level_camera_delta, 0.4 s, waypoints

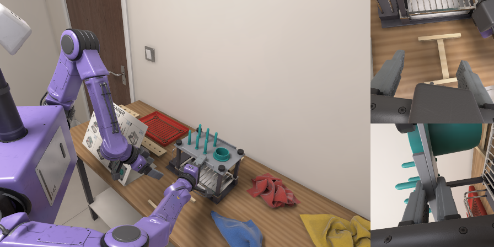R 98 642 708, 47 1 88, 0 100 -1, 16. L -93 647 659, 58 75 32, 48 -1 -88, 80. Base. Camera 1691, 2 55 84, 100 -4 0

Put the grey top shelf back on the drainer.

R498509499502500499484 L499499500500500500500 B500500500
